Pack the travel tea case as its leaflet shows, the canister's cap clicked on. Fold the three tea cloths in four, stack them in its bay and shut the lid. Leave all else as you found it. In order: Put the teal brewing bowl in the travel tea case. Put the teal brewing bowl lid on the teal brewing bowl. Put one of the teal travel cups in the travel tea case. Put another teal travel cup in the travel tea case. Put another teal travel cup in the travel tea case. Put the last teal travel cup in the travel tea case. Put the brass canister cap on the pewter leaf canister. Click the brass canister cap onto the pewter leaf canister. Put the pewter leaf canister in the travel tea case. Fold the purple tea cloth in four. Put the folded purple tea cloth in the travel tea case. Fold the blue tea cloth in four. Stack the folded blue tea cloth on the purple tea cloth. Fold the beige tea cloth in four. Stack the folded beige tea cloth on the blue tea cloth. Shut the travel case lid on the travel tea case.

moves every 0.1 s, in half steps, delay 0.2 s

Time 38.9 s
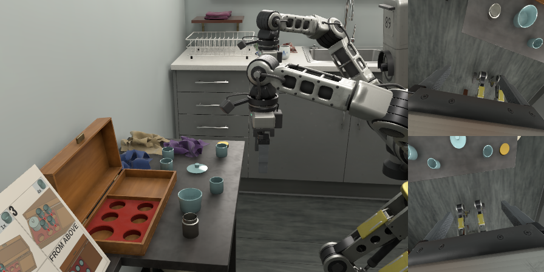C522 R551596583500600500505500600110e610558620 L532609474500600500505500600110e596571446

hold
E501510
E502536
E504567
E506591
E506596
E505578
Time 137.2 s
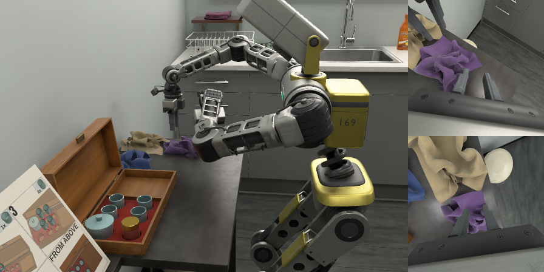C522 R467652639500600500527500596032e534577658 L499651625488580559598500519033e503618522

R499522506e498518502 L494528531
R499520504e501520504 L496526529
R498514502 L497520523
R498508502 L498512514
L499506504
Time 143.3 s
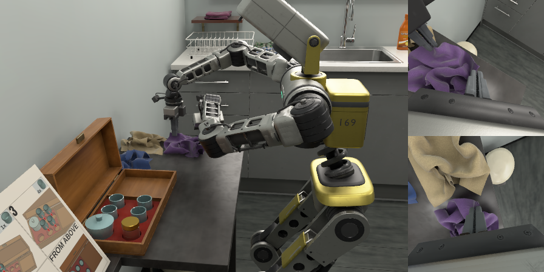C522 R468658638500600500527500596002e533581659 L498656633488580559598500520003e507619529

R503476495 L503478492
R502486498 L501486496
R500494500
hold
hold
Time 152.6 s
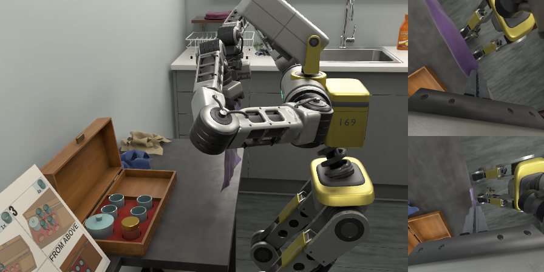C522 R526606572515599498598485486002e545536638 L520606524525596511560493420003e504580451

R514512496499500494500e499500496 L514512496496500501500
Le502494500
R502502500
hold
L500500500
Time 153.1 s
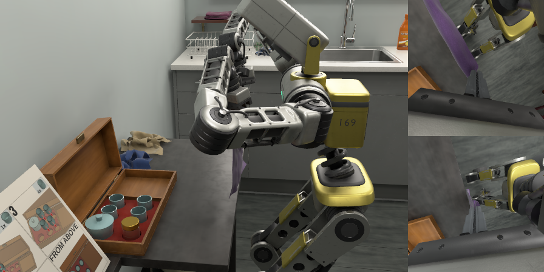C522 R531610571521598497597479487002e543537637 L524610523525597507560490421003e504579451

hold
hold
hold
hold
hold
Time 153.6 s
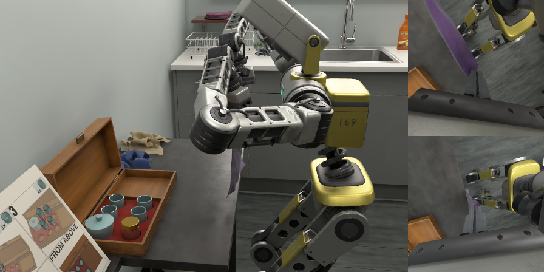C522 R531610571521598498597479487002e543537637 L524610523525597507560490421003e504579451

hold
hold
hold
hold
hold
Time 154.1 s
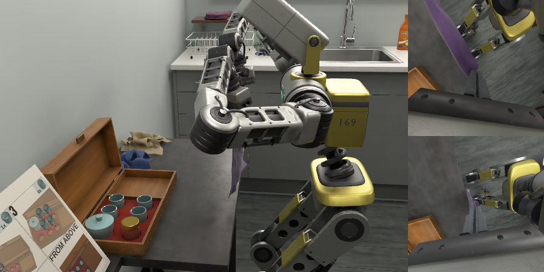C522 R531610571521598498597479487002e543537637 L524610523525597507560490421003e504579451

hold
hold
R500506500 L502506500
R500514500 L502514500
R496522501 L496522501
R490526501500500502500 L488528502500500502500
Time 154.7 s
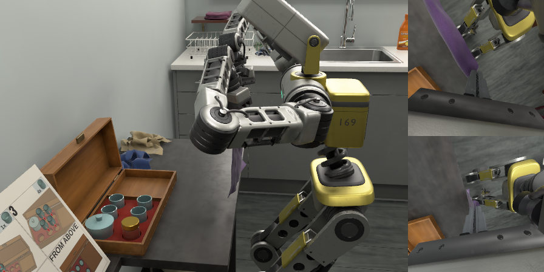C522 R531610571521598497597479487002e543537637 L524610523525597507560490421003e504580451

R478528503501500506500 L476528503501500506500
R468528504501500508500 L468526504501500508500
R462526505501500508500 L462524505501500508500
R460524506501500508500 L460524506501500506500
R460524506501500508500 L460524506501500506500
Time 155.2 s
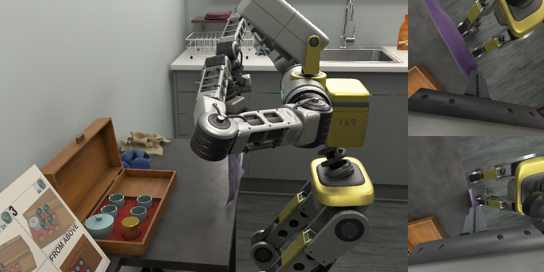C522 R525618571517599498598483487002e539539636 L518617524521598507560493421003e503584451

R460524506501500510500e491502491 L460524506501502506500
R460524506501500508500e491502491 L462524505501502506500
R460522506499500508500 L462524505501500506500
R462522505501500506500 L460524506
R462522505501500506500 L460524506501500504500
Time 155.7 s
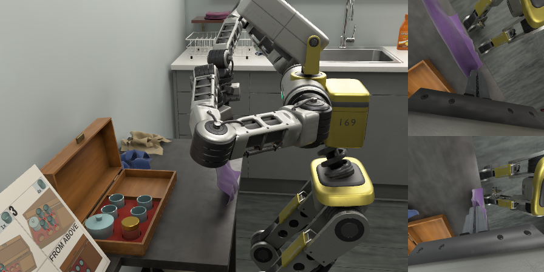C522 R515624573510600499599490487002e536541634 L509623525516598508560496420003e503588451

R462524505501500506500 L462524505
R462522505501500506500 L462522505501500504500e497502506
R462522505501500506500 L460522506
R460522506501502508500 L460522506501500504500
R460524506 L462524505
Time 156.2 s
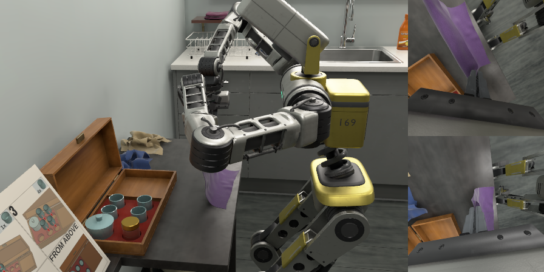C522 R505630574505600500599495487002e532544633 L498630527513599508560499420003e502591453

R462522505501500504500 L462522505
R462522505 L462520505500500502500
R460520506 L460520506
R460520506 L460522506
R462520505e484514490 L462522505
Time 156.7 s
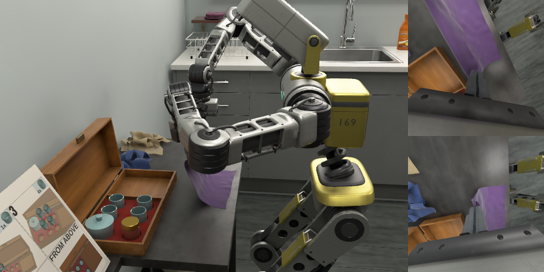C522 R494636576501600500599499486002e527548631 L488636528511599508560500420003e500593455

R460520506 L462520505
R460520506 L460520506
R463522507 L462520505
R467520507 L464518505
R472514504 L472514504
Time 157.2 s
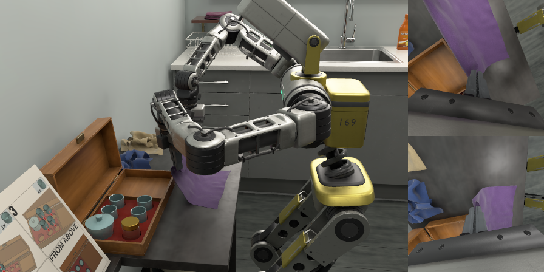C522 R484642577501600500599499486002e522554629 L477642530511599509560500420003e499596459

R480508503 L482510502
L492504501
R498500498500500502500
hold
R500500500
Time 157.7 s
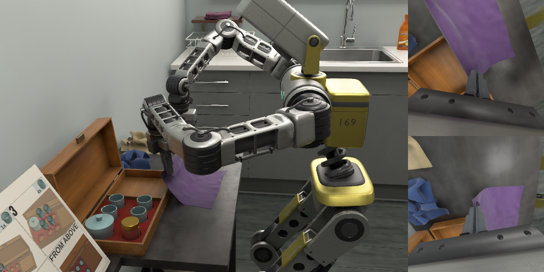C522 R477645578501600500599499486002e519558627 L471645531511599509560500420003e497597462

hold
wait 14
R504500499 L504500499
R510500497500502500500e501504506 L508502497500502498500
R519502493500504500500e502508512 L513502494502504498500
R527504492500506500500e503502510 L519502491503506495500
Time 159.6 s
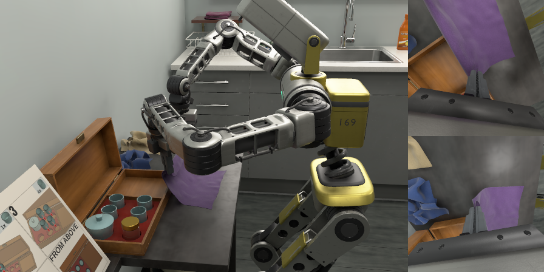C522 R478645578500600500599500486002e519557627 L471645531511599509560500420003e497597462

R529504490500508500500 L523502491503508495500
R531502490500508500500 L523504491503508495500
R531504490500506500500 L523504491503506495500
R531506492500506500500 L525506490501506496500
R531510492 L527510490501504496500e508498485
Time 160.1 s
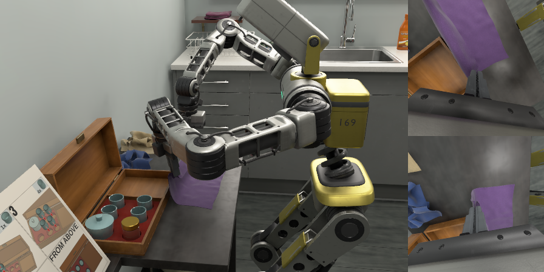C522 R486646575500600500598500480002e520557629 L477646528516598511555500417003e500599457

R531514492500502498500 L527514492
R529516492 L527516492500502500500
R529518494500502500500 L529518494500502500500
R529518494 L529518494
R527518494 L527518492
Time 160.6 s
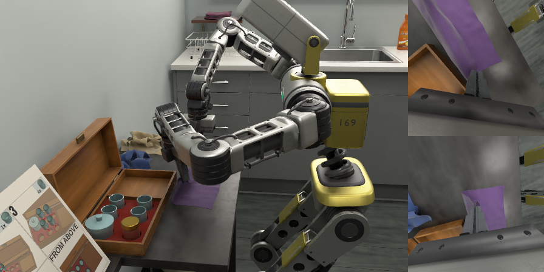C522 R495650573500600500597500478002e520556628 L485650526517598511553500415003e502600453

R525520494 L525522494
R525524494 L525524494
R523526493 L525524494
R523526495 L523524495
R522524495 L522526495
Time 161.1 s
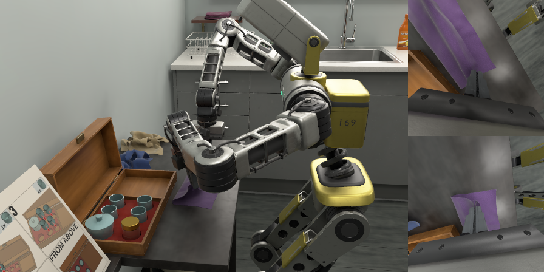C522 R501655572500600500597500477002e519556626 L491655524518598511553500415003e504602450

R520524495e488522502 L520526495
R518526496 L516526496
R514528498 L512526496
R508522499e492516497 L510522499
R504514499e495516505 L506514499
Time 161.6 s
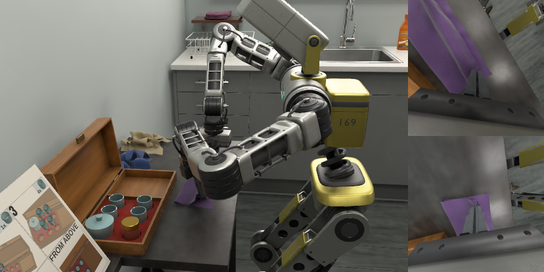C522 R506662570500600500597500477002e516560625 L496662523518598511553500415003e507605448

R502506500e497512505 L502506500
hold
hold
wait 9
R498502500 L498504500
R496506501 L496506501
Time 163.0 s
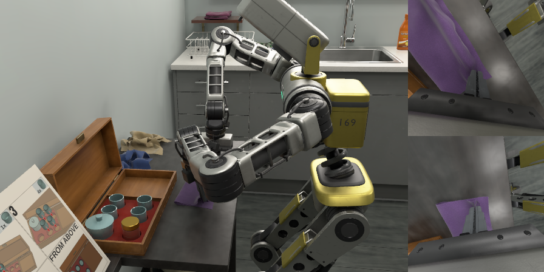C522 R507665570500600500597500477002e515563625 L498665523518598511553500415003e507607448

R496506501 L496506501
R496504501500500500512 L496504501500500500512
hold
hold
hold
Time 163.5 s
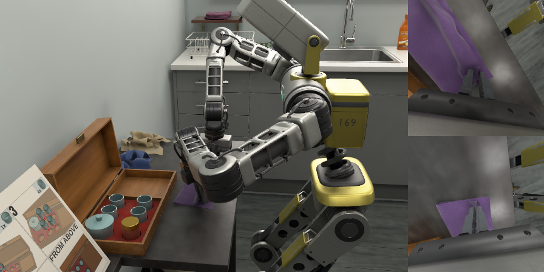C522 R506666570500600500597500477014e515564625 L497666523518598511553500415015e507607448

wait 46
R500500500500500500512 L500500500500500500512
hold
R500498500500500500518 L500498500500500500515
R500492500 L500492500
R500486500 L500486500
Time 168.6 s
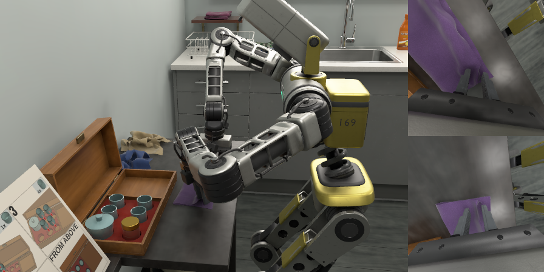C522 R506666570500600500597500477033e515564625 L497666523518598511553500415034e507607448

R500480500 L500480500
R500472500 L500472500
R500468500 L500466500
R500466500500500500503 L500466500500500500503
R500470502 L500470500
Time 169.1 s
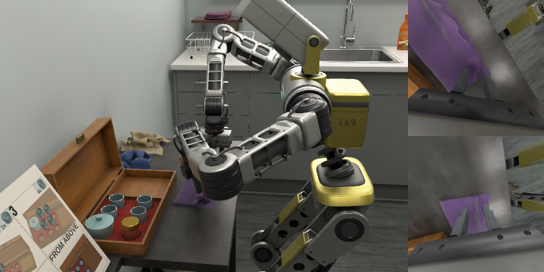C522 R506659570500600500597500477033e517561626 L497659523518598511553500415034e507605448

R500476500 L500476500
R500486500 L500488500
R500496500 L500496500
hold
hold
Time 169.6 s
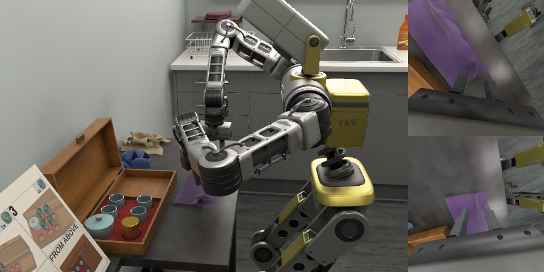C522 R506654570500600500597500477036e519558628 L497654523518598511553500415037e506603448

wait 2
R500500500500494500500 L499492492
R498498498500490500500 L499480480
R495494497500482500500 L497464464
R495492495500472500503 L497452452500498500500
R493490493500468500500 L498450444500494500500
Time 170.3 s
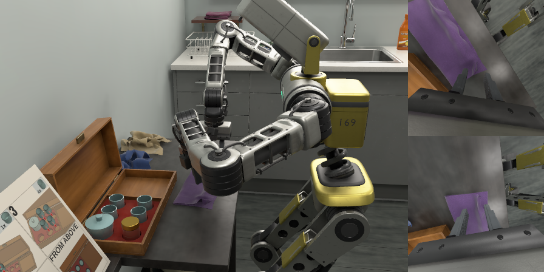C522 R506654570500600500599500483036e519558628 L497651520518598511553500415037e507602446

R493490493500466500500 L502454439500488498500
R493490493500466500500e500498498 L504464439502478498500
R493492493500466500500 L504472441502470498500
R492496489500466500500 L504478441502466498500
R492500487500466500500 L504478441502464498500
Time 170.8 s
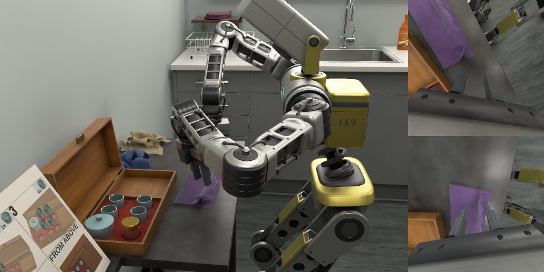C522 R504651568500600500599500517039e518559628 L497639503516598515566501425037e521595432

R492504485500466500500 L506478441502466498500
R492506485500466500500 L506480443502466498500
R492506483500466500500 L504480445502468498500
R492506483500466500500 L503482449502470498500
R492508485500466500500 L502486459502476498500
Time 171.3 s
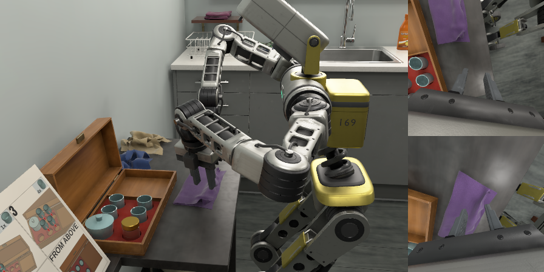C522 R502652565500600500590500545039e516562626 L498634489512597521585501447037e536593423

R492508485500466500500 L500490474500484500500
R492506483498466500500e492508485 L500494488
R492506483498466500500
R492506483500466500500
R492506483500466500500 L500502500
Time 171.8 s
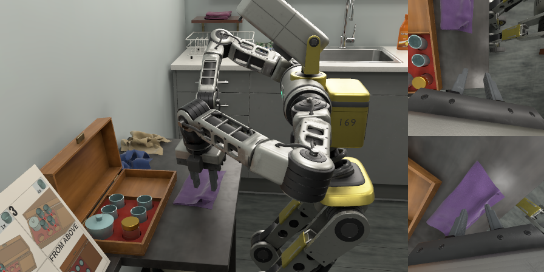C522 R500654560500600500568500573039e513566622 L499630481509597524592500461037e546591420

R492506485500466500500
R492506485500468502500
R492508485500468500500
R492508483500466500500
R494510483500470500500
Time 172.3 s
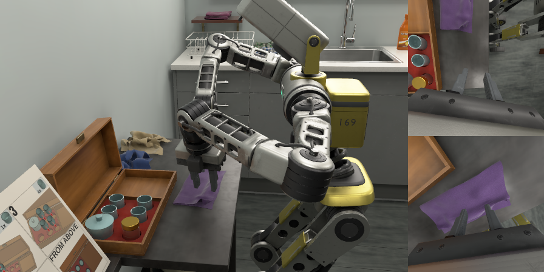C522 R498655556500600500545500590039e511568619 L499631481510597524592500461037e546591420

R494512483500476500500
R494520485500484500500
R494526487500492500500
R496530488
R496528486
